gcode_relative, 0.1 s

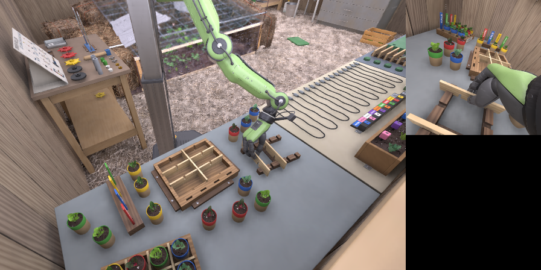R 291 -602 862, 5 -27 -96, -96 -29 4, 3, tips 15 36 125, 24 54 126, 7 55 125, -10 40 66. Base. Camera 29 -1103 1485, 8 71 -69, 99 -13 -2

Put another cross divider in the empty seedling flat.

G91 G1 X0.0 Y0.0 Z0.0 A0.0 B0.0 C0.0 S0.1
M100 (thumb) 1.0 3.4 -1.1
M100 (index) 0.0 -2.2 -0.1
M100 (middle) 0.1 -1.6 -0.2
